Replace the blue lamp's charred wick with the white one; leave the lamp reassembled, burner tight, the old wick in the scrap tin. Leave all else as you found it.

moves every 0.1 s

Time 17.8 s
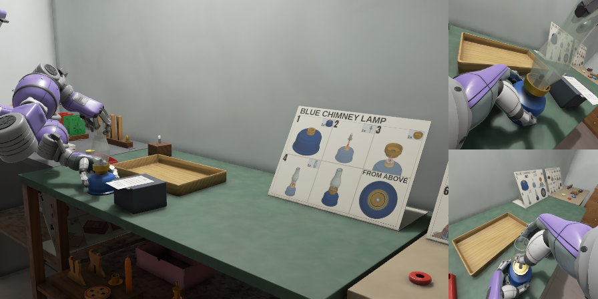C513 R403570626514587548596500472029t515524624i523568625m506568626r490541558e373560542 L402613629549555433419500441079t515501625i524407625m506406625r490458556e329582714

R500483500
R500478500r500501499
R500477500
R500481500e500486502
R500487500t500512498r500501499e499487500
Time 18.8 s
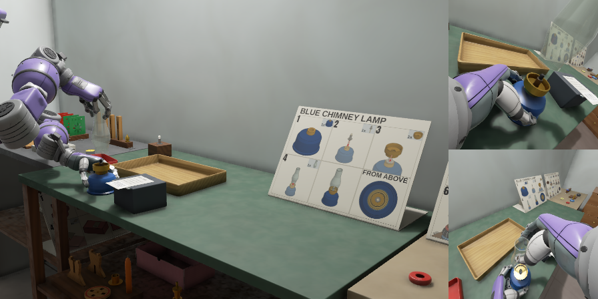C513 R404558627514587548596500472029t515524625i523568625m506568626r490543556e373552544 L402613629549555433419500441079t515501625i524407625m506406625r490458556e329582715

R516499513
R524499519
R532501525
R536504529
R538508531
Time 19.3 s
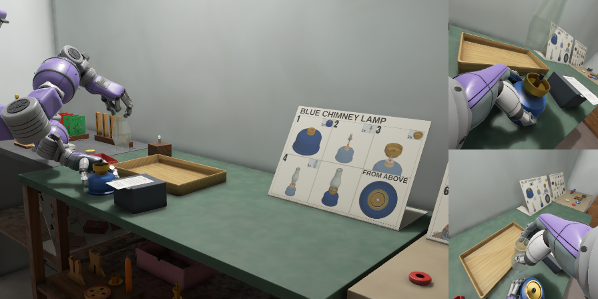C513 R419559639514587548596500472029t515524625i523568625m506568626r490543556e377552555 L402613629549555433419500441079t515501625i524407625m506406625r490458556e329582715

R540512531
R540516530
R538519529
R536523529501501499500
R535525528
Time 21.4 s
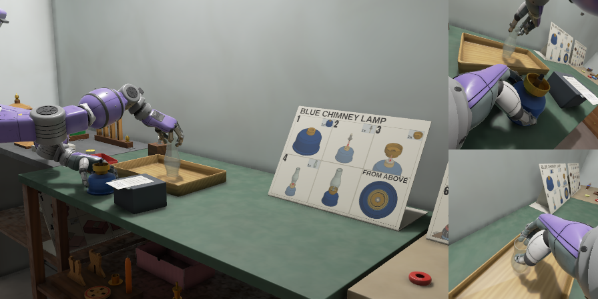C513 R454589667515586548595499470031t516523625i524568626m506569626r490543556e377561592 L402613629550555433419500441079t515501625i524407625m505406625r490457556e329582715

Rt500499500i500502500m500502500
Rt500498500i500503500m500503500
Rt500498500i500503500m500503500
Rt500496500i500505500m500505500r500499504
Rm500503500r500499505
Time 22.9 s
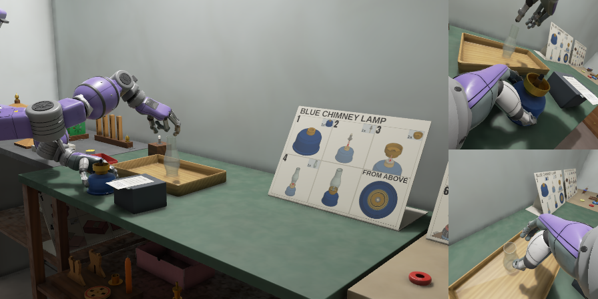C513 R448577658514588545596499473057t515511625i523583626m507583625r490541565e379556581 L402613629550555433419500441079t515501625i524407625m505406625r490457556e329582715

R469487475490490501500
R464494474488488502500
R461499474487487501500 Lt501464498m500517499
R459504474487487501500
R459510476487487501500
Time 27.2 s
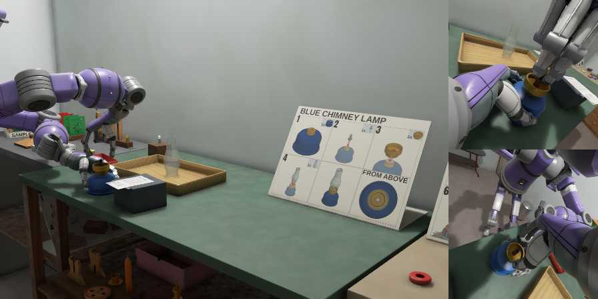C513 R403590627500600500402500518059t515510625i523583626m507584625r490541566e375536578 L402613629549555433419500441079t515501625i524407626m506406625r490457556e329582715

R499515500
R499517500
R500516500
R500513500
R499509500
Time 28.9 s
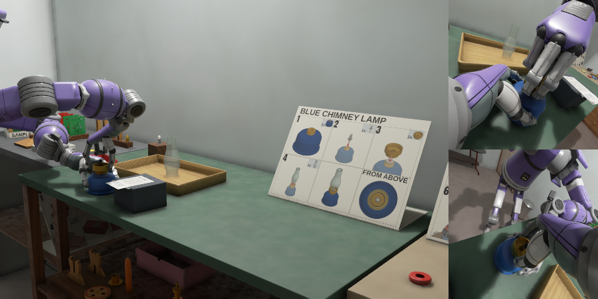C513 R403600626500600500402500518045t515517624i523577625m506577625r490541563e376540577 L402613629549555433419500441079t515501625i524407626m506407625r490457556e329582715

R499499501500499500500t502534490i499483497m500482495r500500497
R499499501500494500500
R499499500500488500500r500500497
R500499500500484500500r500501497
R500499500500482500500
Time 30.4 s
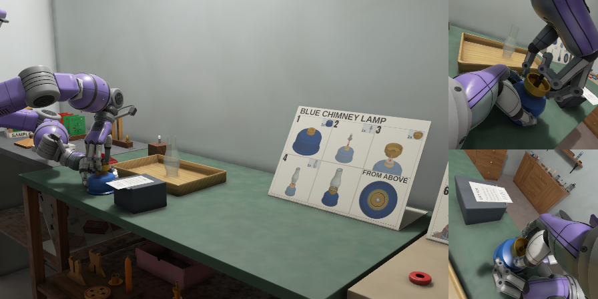C513 R403599627500600500486500401045t516517624i524576625m506578625r490541564e372533590 L402613629550555433419500441079t515501625i524407625m506407626r490457556e329582714

R500499501500446500500t500517497i499492499m500491498r500500497
R500499501500447500500t500514498i499493499m500494499r500500497
R500500501500446500500t500511498i500496499m500495499r500500497
R499500501500447500500t500509499i500497499m500496499e503501459
R499500501500447500500t499507499i500498499m500497499r500501497e506513450
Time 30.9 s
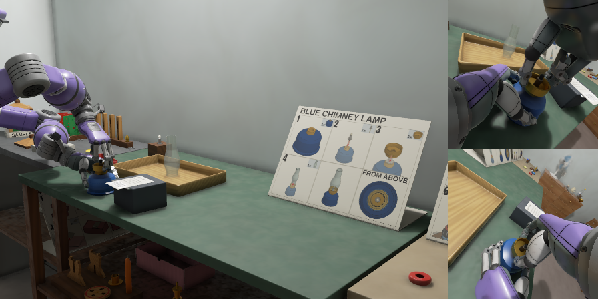C513 R403599628500600500576500435045t516517624i524576625m506577625r490541559e371527574 L402613629550555433419500441079t515501625i524407625m506407626r490457556e329582715

R500500500500447500500t499506499i500498500m500498499e505521445
R500499500500447500500m500497499r500502499
R499499500500446500500t500509499i499496500m500496499
R499500500500448500500t500511498m500495499r500501500
R500500500501448500500t500512498i499495499m500494499r500500499
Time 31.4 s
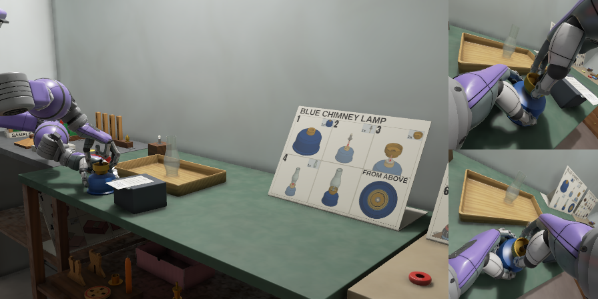C513 R402599628500600499598500519045t515517624i524576625m506578625r490543557e370536547 L402613629550555433419500441079t515501625i524407625m506407626r490457556e329582715

R500500500501452500500r500500499
R500500499500455500500t500510499i500496500
R501499500500463501500t500505500i500498500m500498500e496507488
R501499500501474501500t500501500i500501500m500501500r500500501
R501500500501485500500t500499500
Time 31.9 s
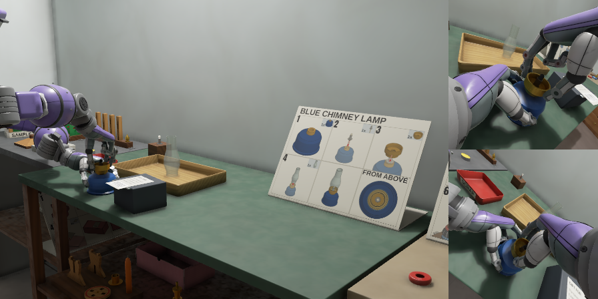C513 R402599628500600500552500585046t516515625i524575625m506577625r490543556e367542536 L402613629550555433419500441079t515501625i524407625m506407626r490457556e329582715

R501500500500494500500i500502500m500502500
Rt499499500i500503500m500503500
Rt499498500i500504500m500504500
R500500500500500500500t499497500i500504500
Rm500501500
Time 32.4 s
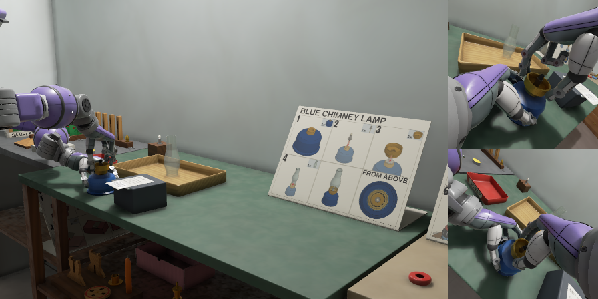C513 R402599628500600500547500588054t516512625i524580625m506581625r490543557e367542536 L402613629549555433419500441079t515501625i524407625m506406626r490457556e329582714

R500501500500506500500t499499499
R500501500500518500500t499500500i500501500r500499502
R500500500499530500500i500501500m500501500r500499505e502494506
R500500500500541500500r500498506
R501500501500548500500r500499505
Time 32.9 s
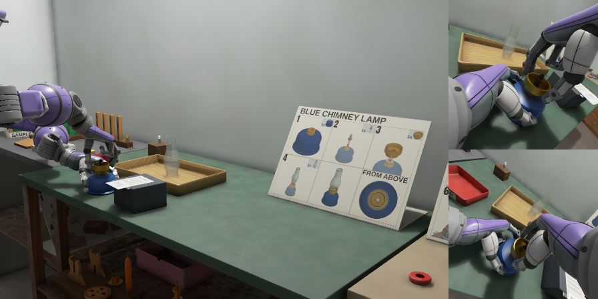C513 R402599627500600500579500561056t515511625i524582625m506582625r490541562e369540539 L402613628549555433419500441079t515501625i524407625m506407626r490457556e329582714

R502500501500550500500r500499504
R501499501500552500500
R501500500500553500500
R501500500500552500500
R500500500499551500500e505492550
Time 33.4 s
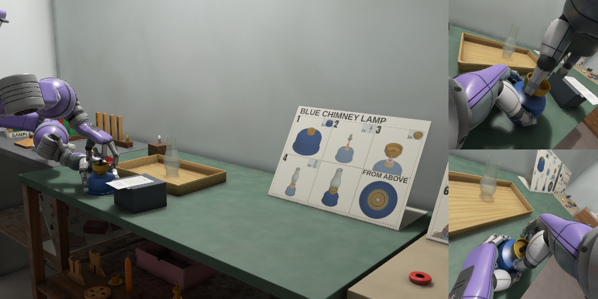C513 R403599628500600501596500471056t515511625i524582625m506582625r490540566e374536560 L402613629549555433419500441079t515501625i524407625m506407626r490457556e329582714

R500501499499553500500
R500501499499552500500e500497544
R500501499500552501500e496492543
R500499500500551500500
R500499500500552500500
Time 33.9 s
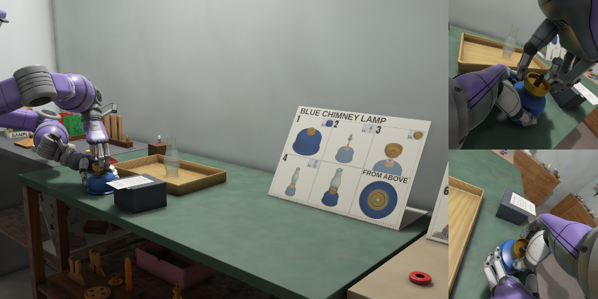C513 R403599627500600500529500404056t515511625i524582625m506582625r490540566e374534583 L402613629549555433419500441079t515501625i524407625m506407626r490457556e329582714

R499501499500551500500e501513524
R499501499500552500500
R500500499500551500500e500511513
R500500499500548500500t500505500i500495500m500495500e500507509
R500500499500540500500
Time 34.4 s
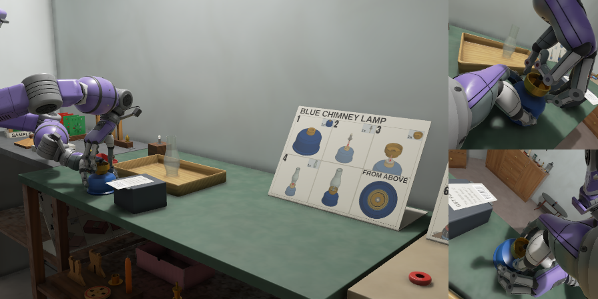C513 R403599627500600500439500420055t515512625i524581625m506582625r490540566e374540591 L402613629549555433419500441079t515501625i524407625m506407626r490457556e329582715

R500500500500526500500t500505500i500495500
R500500500500505500500t500502500i500499500m500499500
R500500500500485500500t501514498i499494499m500494499r500500499 Lt502464497i499520500
R500500500500466500500t503526494i499488498m500488497r500500497e496488502
R501500501500454500500t502532491i499485497m500485496
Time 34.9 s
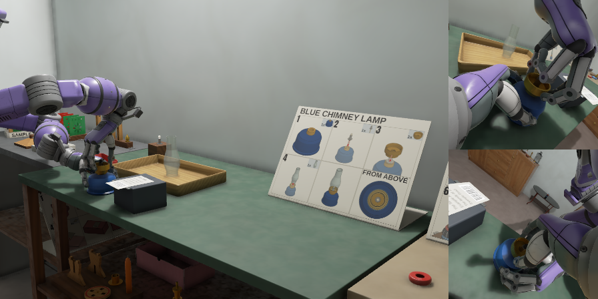C513 R403599627500600500441500419045t516517624i523576625m506577625r490540564e374539591 L402613629549555433419500441079t515501625i524407626m506407626r490457556e329582715

R501500501500450500500t501526494i499487498m500488497r500500497
R501500501500451500500t501523495i499488498r500500497
R501499501500450500500t500518497i499490499m500490498e496480483
R500500501500451500500t500513498i499493499m501492499r500500497
R500500501500450500500t500509499i499495500m501494499r500501497
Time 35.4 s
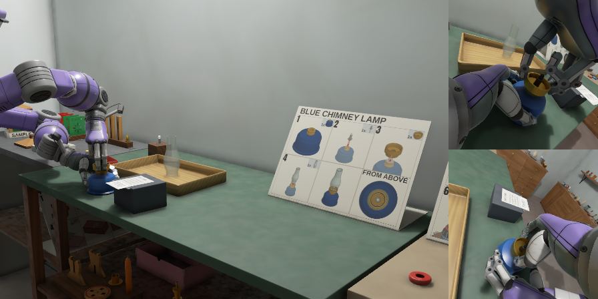C513 R403599627500600500530500405045t515517624i524576625m506577625r490540560e372530584 L402613629550555433419500441079t515501624i524407625m506406626r490457556e329582714

R500500501500450500500t500507499i499496500m501496499
R500500501500450500500t500505499i500497500e501498461
R499500501500451500500m500497499r500501500e504511455
R499500501500451500500r500501501
R499500500500452500500t500509499i499496499m500495499
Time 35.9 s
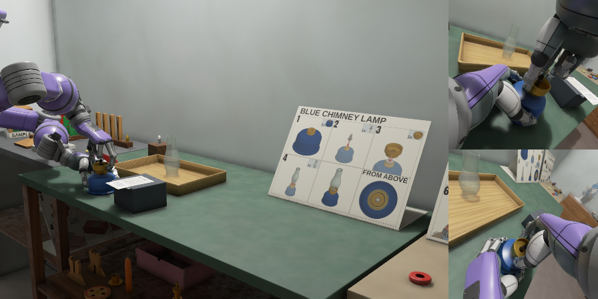C513 R403599628500600500594500467046t515516624i524576626m506577625r490542558e372530563 L402613629550555433419500441079t515501624i524407625m506406626r490457556e329582715

R499500500500450501500t500512499i499496499m500494499r500501499
R499500500500450501500i499496499
R500500499500450500500r500501498
R500500499500452500500t500510499
R500500499500455501500t499509499i500497500m500495499
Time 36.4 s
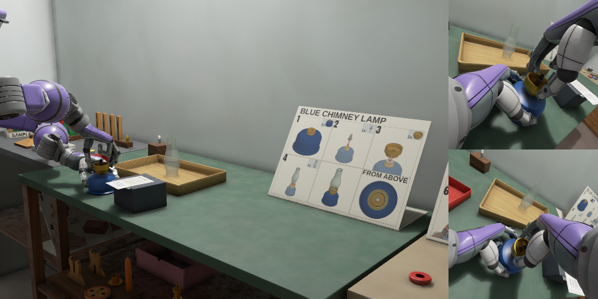C513 R402599628500600499583500556045t516516625i523575625m506577625r490543557e368537540 L402613629550555433419500441079t515501624i524407625m506406626r490457556e329582715

R500500499501459501500t499506499i500498500m500497499e495511484
R501500500501471500500t500502500i500499500m500499500
R501500500501482500500t500499500i500501500m500501500
R501500500500491500500t500499500i500502500m500502500
Rt499499500i500503500m500503500
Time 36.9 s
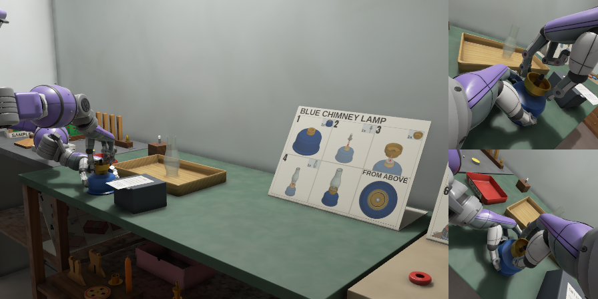C513 R402599627501600500547499588048t517514625i524576625m506578625r490543556e367542535 L402613629550555433419500441079t515501624i524407625m506406626r490457556e329582715

Rt499498500i500503500m500503500
Rt499496500i500504500m500503500
hold
R500500500500503501500r500499502
R500500500500513501500t499500500i500502500r500498505
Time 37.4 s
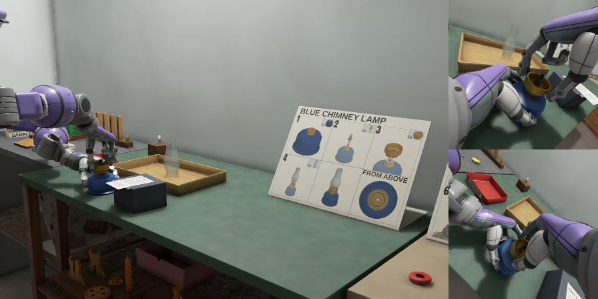C513 R402599628500600500549500587056t516510625i524581625m506582625r490543557e367542536 L402613628549555433419500441079t515501624i524407625m506406626r490457556e329582715

R500500500500525500500r500497507
R500501501500536500500r500498506e504495510
R500500501500544500500r500499504
R501500501500549500500
R502499501500551499500r500500502
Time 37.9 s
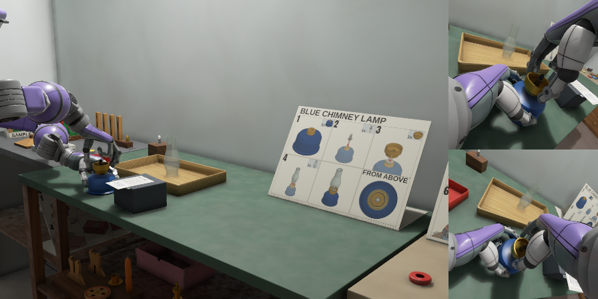C513 R402599628499600500593500537056t515511625i524582625m506582625r490540565e370538544 L402613628549555433419500441079t515501624i524407625m506407626r490457556e329582715

R502500500500552500500
R501500500500553500500e510491549
R500500500499553500500
R500501500499552500500e503492549
R500501499500552501500
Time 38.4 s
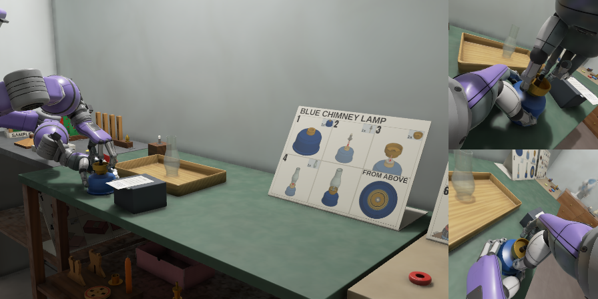C513 R403599627500600500583500445056t515511625i524582625m506582625r490540566e374533568 L402613629550555433419500441079t515501624i524407625m506407626r490457556e329582714

R500500499500552500500e500500541
R499501499499552501500e496496540
R500500499499551500500
R500499500500551500500e499509527
R500501499500551500500
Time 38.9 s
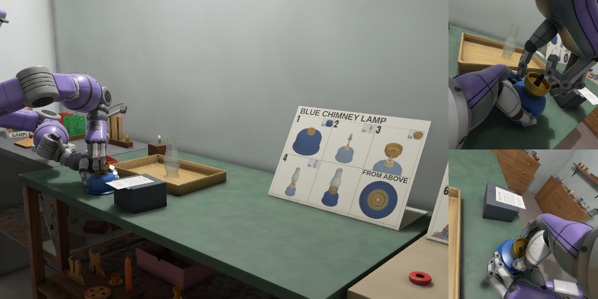C513 R403599627500600500511500401056t515511625i524582625m506582625r490540566e373535587 L402613629550555433419500441079t515501624i524407625m506407626r490457556e329582714

R500501499500551500500
R499501499500551500500t500502500i500498500m500498500e501512509
R499500499500545500500t500505499i500495500m500495500
R500499500500535499500
R500500499500516500500t500505500i500496500m501496500
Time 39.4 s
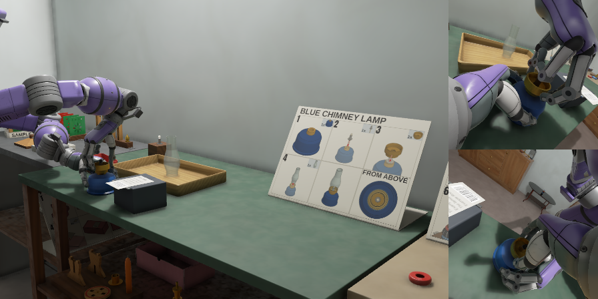C513 R403599627500600500426500433049t515514624i524578625m506578625r490540566e374541591 L402613629549555433419500441079t515501624i524407626m506407626r490457556e329582715

R501500499500496500500t500505500m500499500e498496501
R501500500500475500500t501518498i499493499m500493498r500500497
R501500501500459500500t502530493i499487498m500487496
R500500501500451500500m500486496r500500497
R500500501500450500500t502525494i499486498r500500497
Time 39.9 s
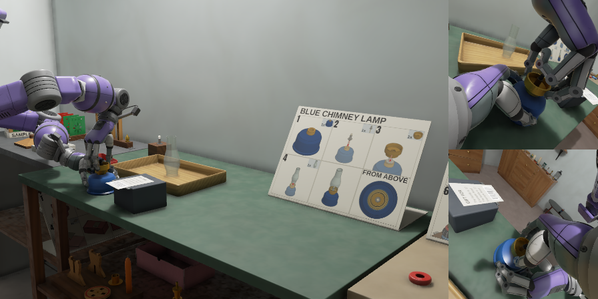C513 R403599627500600500466500406044t515518624i524576625m506577625r490540563e373536591 L402613628549555433419500441079t515501624i524407626m506407626r490457556e329582715

R500500501500450500500t501520496i499489499m500489498r500500497e496480486
R501500501500451500500t500515497i499492499m500491498r500500497
R500500501500451500500t500511498i499494499m500493499r500500497
R500500501500451500500t500508499i499496499m500495499
R500500501500451500500t500507499i500497499m500496499r500501498
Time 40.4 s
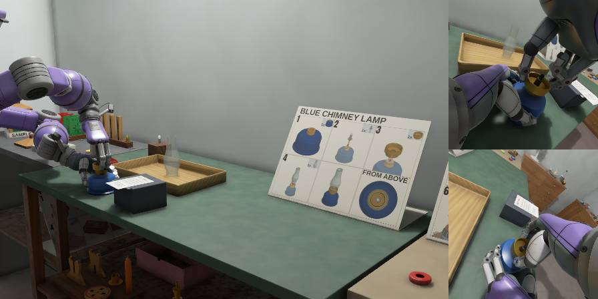C513 R403599627500600500555500417045t515516624i524576625m506577625r490540559e372528579 L402613629550555433419500441079t515501624i524407625m506406626r490457556e329582714

R499500501500450500500t501506500i500498500e502503459
R499500501500451500500t501508499i500497500r500502499e505516453
R500500500500451500500t501511499i499495500m500494499
R500500500500452500500t501512498r500501499
R499500500500451500500
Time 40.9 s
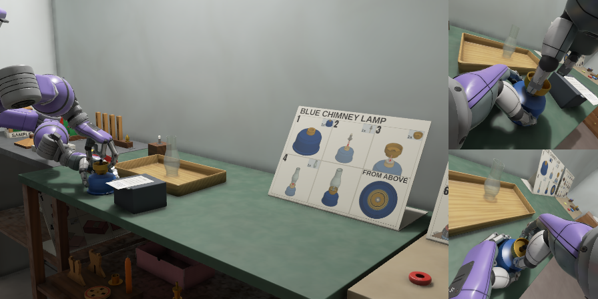C513 R403599628500600500600500495046t515516624i524576626m506577625r490542557e372532555 L402613629550555433419500441079t515501624i524407625m506406626r490457556e329582714

R499500500500451500500t500511499
R499500500500451500500t500510499i500496499m500495499r500501499
R499500500500452500500t500509499e490511470
R500500499500455500500t500508499i500497499m500496499
R500500500500463500500t500504500i500499500m500498500
